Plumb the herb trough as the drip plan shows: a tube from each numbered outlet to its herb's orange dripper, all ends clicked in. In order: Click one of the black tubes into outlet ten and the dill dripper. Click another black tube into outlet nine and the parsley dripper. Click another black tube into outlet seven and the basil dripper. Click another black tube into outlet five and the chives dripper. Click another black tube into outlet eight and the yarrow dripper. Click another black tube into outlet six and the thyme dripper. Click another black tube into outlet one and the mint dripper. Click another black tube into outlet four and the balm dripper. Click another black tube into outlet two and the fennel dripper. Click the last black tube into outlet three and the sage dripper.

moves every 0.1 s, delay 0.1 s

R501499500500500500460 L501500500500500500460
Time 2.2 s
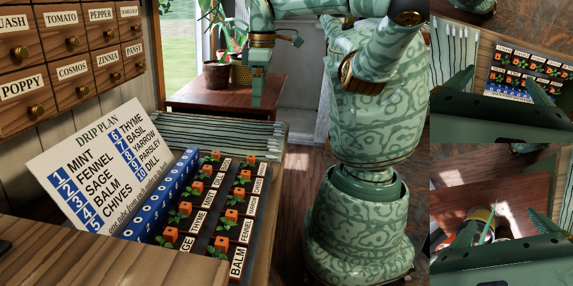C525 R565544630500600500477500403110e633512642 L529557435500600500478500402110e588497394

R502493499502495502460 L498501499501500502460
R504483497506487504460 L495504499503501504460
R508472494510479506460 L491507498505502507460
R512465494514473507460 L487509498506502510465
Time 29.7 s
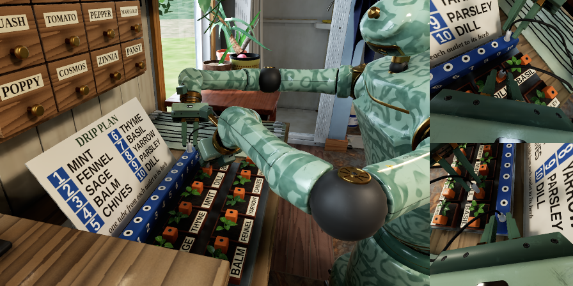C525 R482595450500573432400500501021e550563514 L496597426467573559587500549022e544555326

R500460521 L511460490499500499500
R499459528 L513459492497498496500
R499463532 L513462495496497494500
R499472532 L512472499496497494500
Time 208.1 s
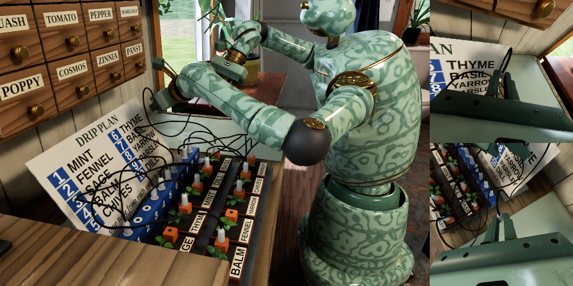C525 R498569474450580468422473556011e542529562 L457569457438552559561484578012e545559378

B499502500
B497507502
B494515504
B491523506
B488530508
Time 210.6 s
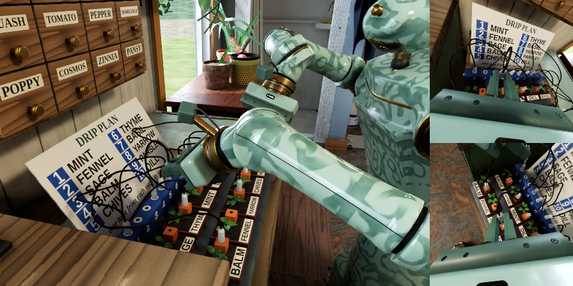C525 R518569392454580462416473547011e551529484 L479569370432552551551484584012e575559302

R496510493494500497500 L486511497494500497500
R494518491488500493500 L480520497489500493500
R493523489483500490500 L479526496484500491500
R495527491483500491500 L483529497484500491500
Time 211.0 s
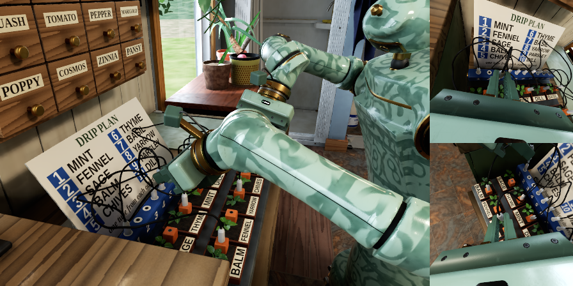C525 R515575388459578453414485549011e548540487 L473575369436562545551491586012e567558308

R496527494487500493500 L488529497488500493500
R500520496 L494522498493500497500
R500513498498500499500 L498515499
R501506500 L501507500
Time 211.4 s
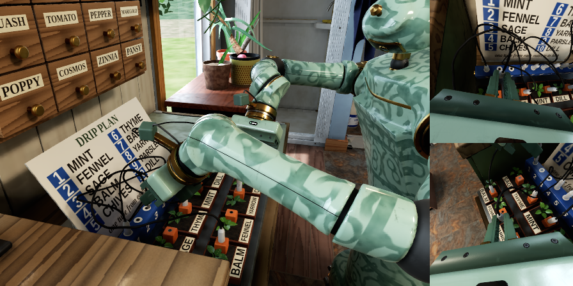C525 R514584386466573441414500550011e546550489 L468585368441573535551500586012e563558312

R501503500 L501503500
hold
hold
hold
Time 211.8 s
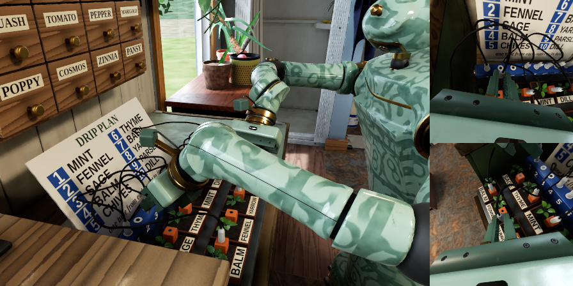C525 R514586386466573441414500550011e546552489 L468588368441573535551500586012e563559312

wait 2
R501499500 L501499499
hold
R501499499
hold
R501499500
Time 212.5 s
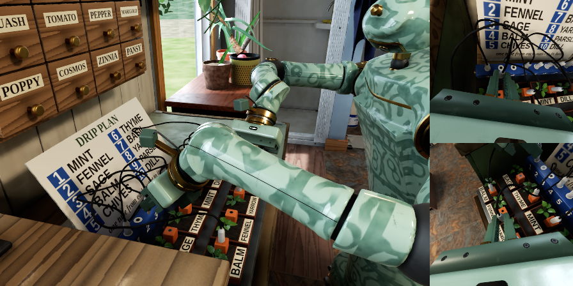C525 R514586386466573441414500550011e546552489 L468588368441573535551500586012e563559312

R500499500 L500499501
R498501496 L497501503
R496504491 L492503506
R493507487 L487506509
